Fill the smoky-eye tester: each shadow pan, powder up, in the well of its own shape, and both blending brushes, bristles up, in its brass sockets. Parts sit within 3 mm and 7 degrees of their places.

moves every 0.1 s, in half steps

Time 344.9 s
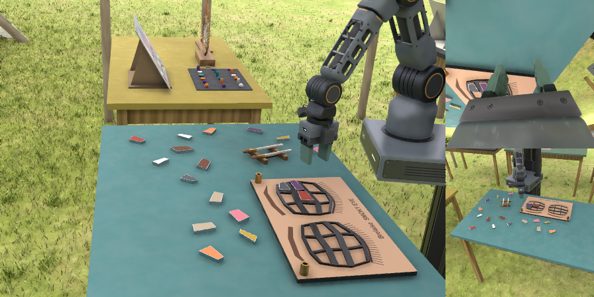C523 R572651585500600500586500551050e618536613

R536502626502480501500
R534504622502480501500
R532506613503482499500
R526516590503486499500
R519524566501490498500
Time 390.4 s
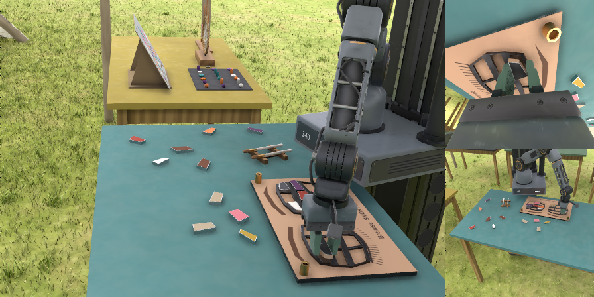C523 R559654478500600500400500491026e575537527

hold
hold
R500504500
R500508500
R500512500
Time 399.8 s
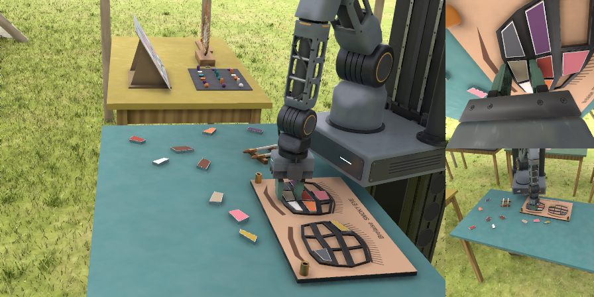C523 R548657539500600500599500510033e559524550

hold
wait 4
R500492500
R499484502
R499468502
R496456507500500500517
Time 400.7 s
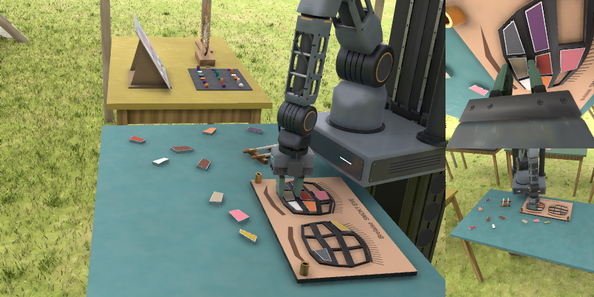C523 R548654539500600500599500510031e561521553

R482458524500502500500
R465474544500504500500
R445488571500508500500
R429496595500510500500
R422500609501512498500
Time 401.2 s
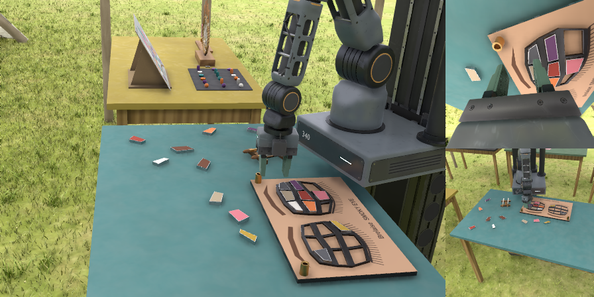C523 R537647553500600500600500505048e559516566

R424500613501512498500
R430500612502514501500
R431500613502514501500
R434500612502512501500
R440502611502512501500
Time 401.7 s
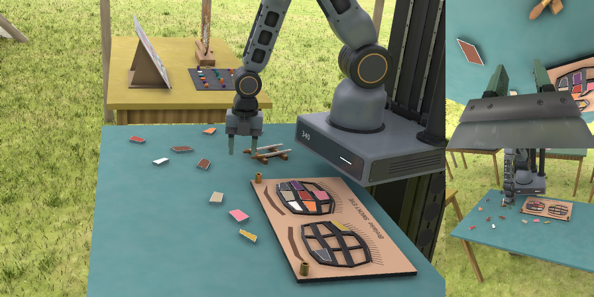C523 R519647581501600499600499494048e550519584

R444502612502512501500
R447500611502512501500
R452500610502514501500
R457500611502514501500
R460502610503512499500
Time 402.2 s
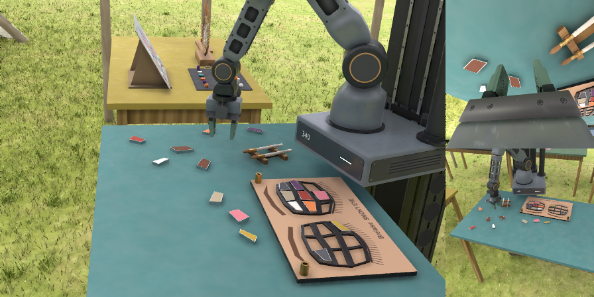C523 R506647610500600499598500482048e546523600

R463502608503512499500
R470500610502512501500
R473500607500512500500
R478508601500512500500
R483518590502510501500
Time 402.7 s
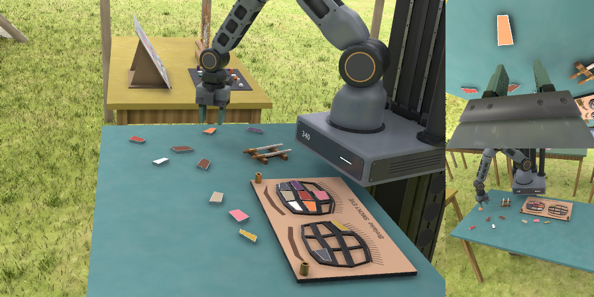C523 R498648637501600499596499472048e544530614

R489532567502508501500
R494542542
R497538519503502499500
R498524506
R500510500
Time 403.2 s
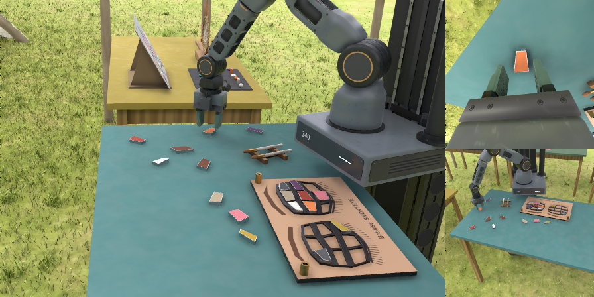C523 R497656648501600500595499468048e540538621

hold
hold
hold
R500506500
R500514500
R500518500
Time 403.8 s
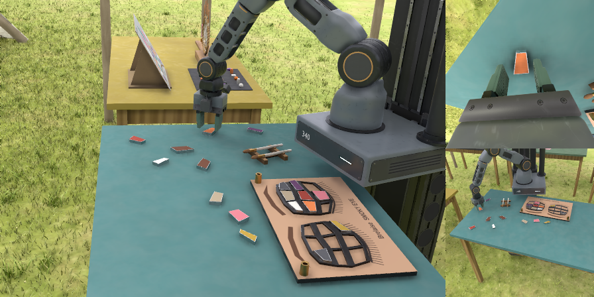C523 R497658648500600500595500468048e540539622

R500516500498500499460
R500512500500500500460
R500508500500502500460
R500504500500500500460
R500500500500500500465
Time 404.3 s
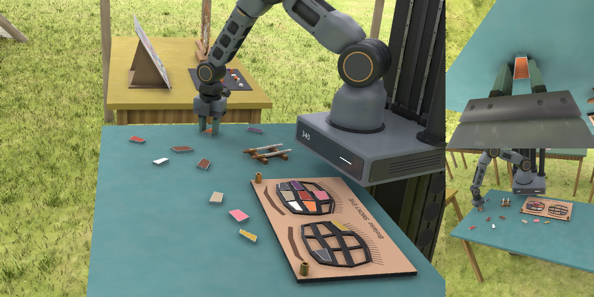C523 R497661648501600500595499467031e539541622

R500500500
hold
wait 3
R500492500
R500482500
R501460498
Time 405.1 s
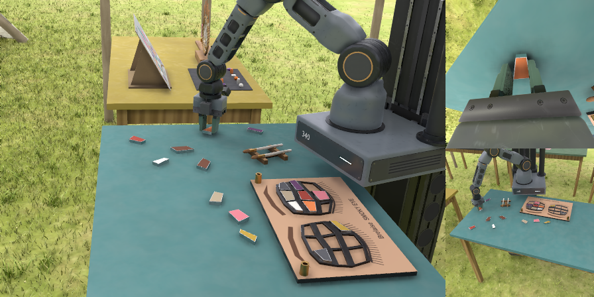C523 R497659648500600500595500467030e539540622

R504444491500498500500
R513444470500496500500
R525458445500492500500
R539478418498488499500
R548492397498484499500
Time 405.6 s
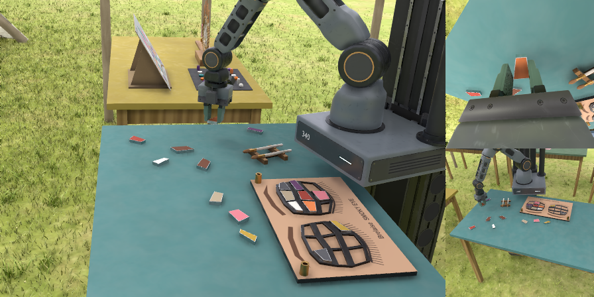C523 R502648637500600500596500473030e545528614

R553500386500484500500
R553500382500484500500
R554500380498482499500
R555500383498482499500
R555500383498484499500
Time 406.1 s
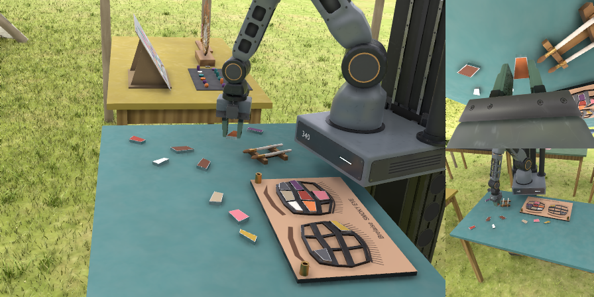C523 R516647607500600500599500488030e549520598

R553500382500484500500
R554500380499482502500
R553500382497482501500
R553500382498482499500
R554502380498484499500
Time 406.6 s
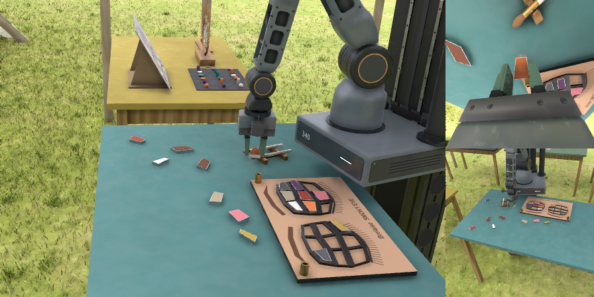C523 R530647576500600501600500504030e554516580

R554502380498484499500
R553500382498482499500
R552500380498482499500
R554500380498482499500
R554500380498484499500
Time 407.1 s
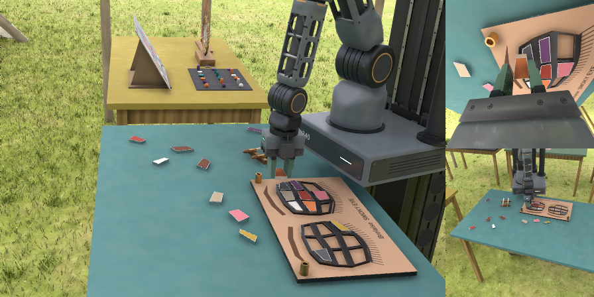C523 R544647546500600501598500519030e563516561

R556500378498484499500
R554500377498482499500
R554500380498482499500
R552502383498484499500
R548508393498486499500
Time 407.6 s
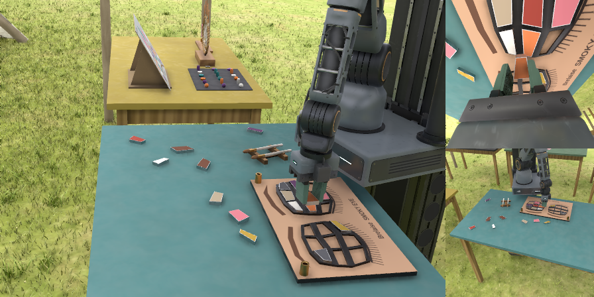C523 R558648516500600501594500534030e574520545

R537522416498488499500
R524532446498492499500
R511530473
R502520489
R499510497
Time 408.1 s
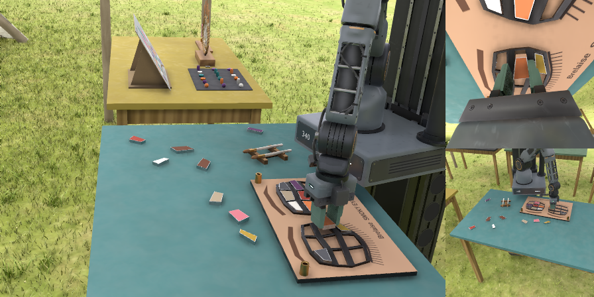C523 R564654503500600501592500540030e576526536

hold
hold
hold
R500504500
R500508500
R500512500
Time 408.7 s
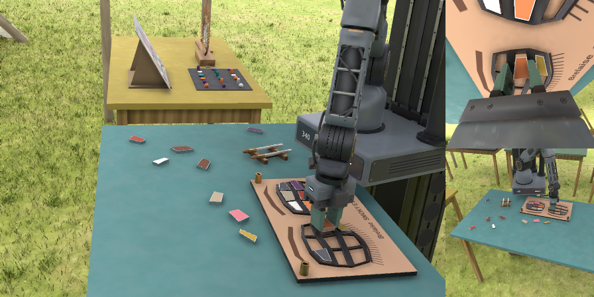C523 R564655503500600500592500539030e576527535

R500510500
R500510500
R498508499
R500506500
hold
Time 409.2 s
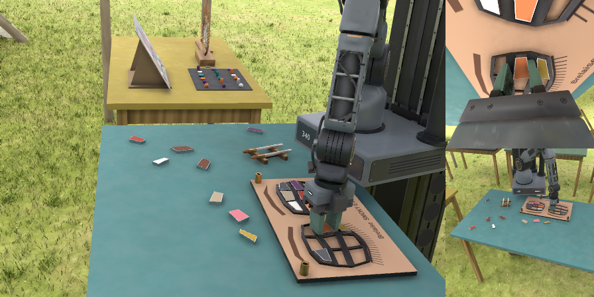C523 R564657503500600500592500539030e575529534

hold
hold
R500500500500500500510
R500500500500500500505
hold
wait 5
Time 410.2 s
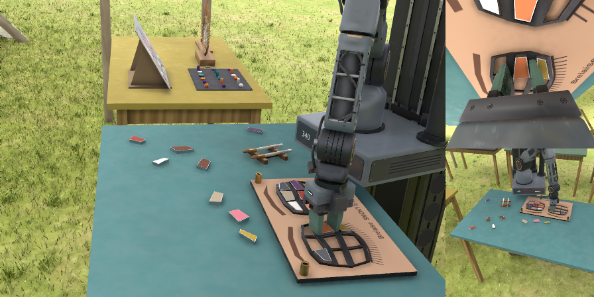C523 R564657503500600500592500540035e575529534

R500494500
R499488502
R497478505
R491470510500498500512
R472476527500496500500
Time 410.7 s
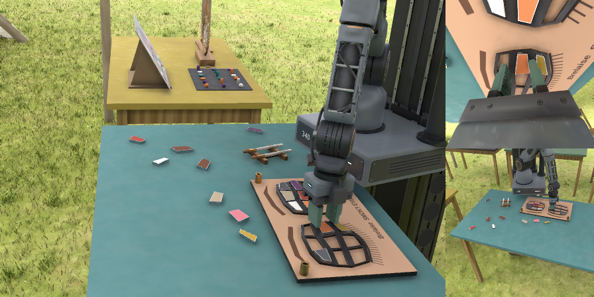C523 R563652505500600500591500540035e576526537

R453486545500494500500
R431496567500490500500
R419498581500488500500
R412500588500488500500
R409500588502488501500
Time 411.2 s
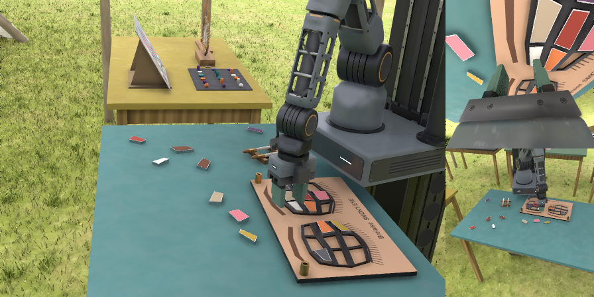C523 R543651523501600500587500549047e565523547

R411502589502488501500
R411500589502488501500
R410500591502488501500
R408500590502488501500
R409500588502488501500
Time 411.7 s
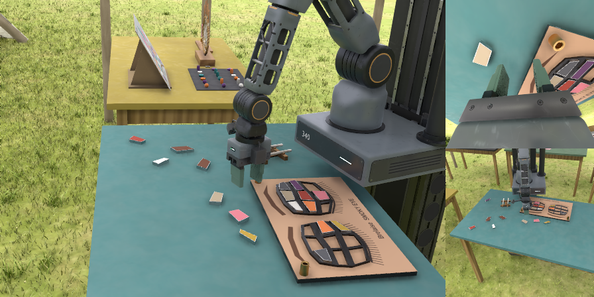C523 R520651546501600500582500558047e551523561

R409500588502488501500
R409500588502488501500
R409500588500488500500
R409500588500486500500
R410500591502486501500
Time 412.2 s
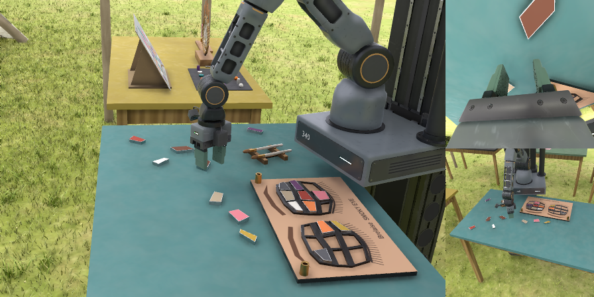C523 R497651569501600499575500567047e540528576

R409500588502488501500
R408500590502488501500
R408502590502488501500
R409500588502488501500
R409500588502488501500
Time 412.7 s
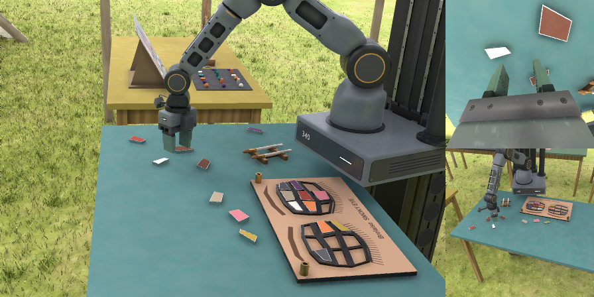C523 R474651592501600500567500574047e531537589

R409500588502488501500
R409502588500488500500
R409500588500488500500
R413504586501488503500
R419508578501488503500
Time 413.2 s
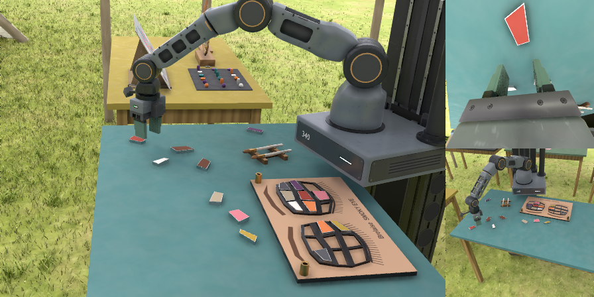C523 R451652615501600499559500581047e523556601

R435518560502492501500
R456526540502494501500
R478524522
R493516507
R497508501
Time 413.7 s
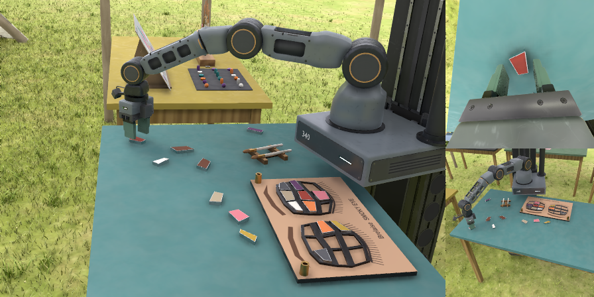C523 R443657623500600500556500583047e519575605

hold
hold
hold
R500506500
R499512502
R499516502
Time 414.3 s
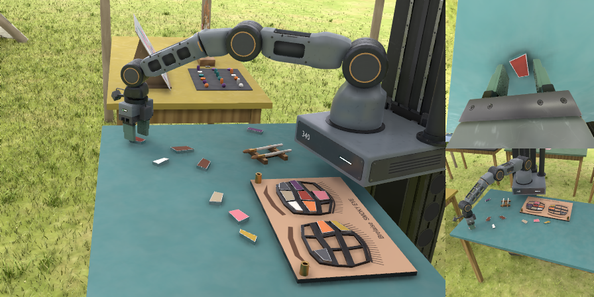C523 R442658623500600500556500583047e519576605

R497516501500500500460
R498512499500500500460
R500508500500500500460
R500502500
R500502500500500500461
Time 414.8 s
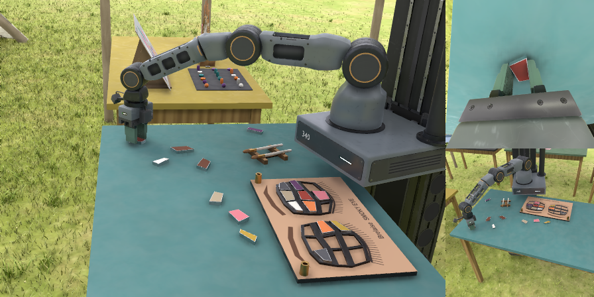C523 R442661623500600500556500583030e519579605

hold
hold
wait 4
R500494500
R501482498
R505464496500502500500
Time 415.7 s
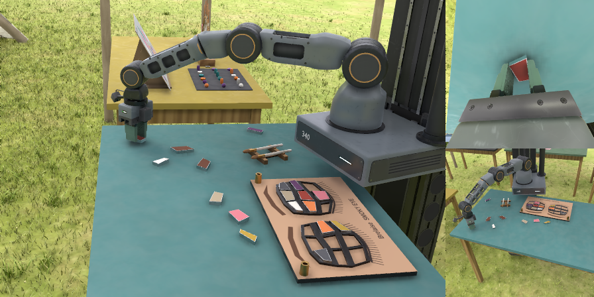C523 R442658622500600500556500583029e519578605

R511454488
R530460467500506500500
R552476444500512500500
R573490424500516500500
R584496412498518499500
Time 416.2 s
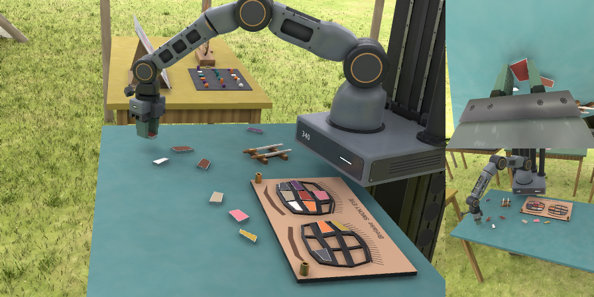C523 R455651610499600500563500577029e523555600

R590500406499518497500
R591500404499518497500
R591500404498520499500
R593500406498520499500
R593502406498520499500
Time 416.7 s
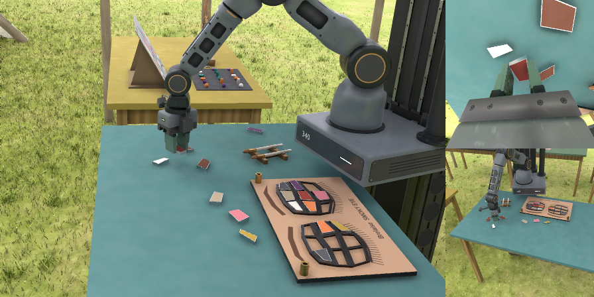C523 R478651585500600500576500565029e531537588

R591502404499518497500
R589500403499518497500
R589500403500518500500
R591502404500520500500
R591502404498520499500
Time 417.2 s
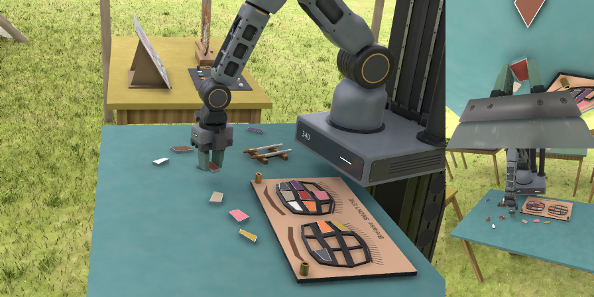C523 R502651560500600501586500551029e541528573

R589500403498518499500
R589500403498518499500
R589500403499518497500
R589502403498520499500
R589502403498520499500
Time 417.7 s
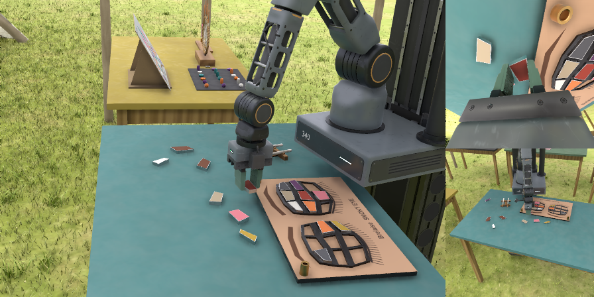C523 R525651536500600500593500536029e552524558

R592500403498518499500
R590500402499518497500
R590500402499520497500
R590502402500520500500
R589502403500518500500
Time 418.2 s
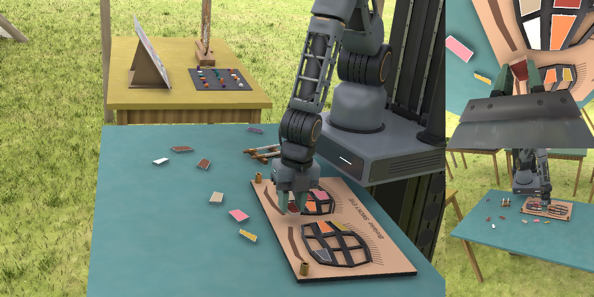C523 R549651511499600501598501519029e566524543

R588502405498518499500
R583504409499518497500
R568508428499514497500
R547514448498510499500
R525514471
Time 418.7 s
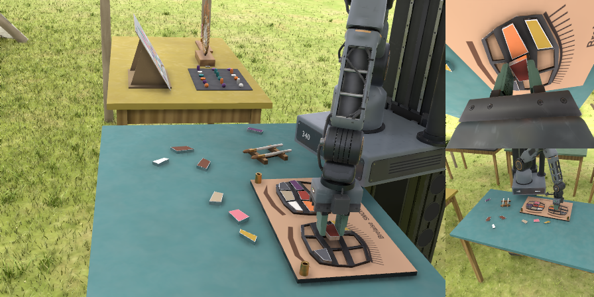C523 R566653493500600500600500507029e577529533

R509510487500502500500
hold
hold
hold
R500504500
R500510500
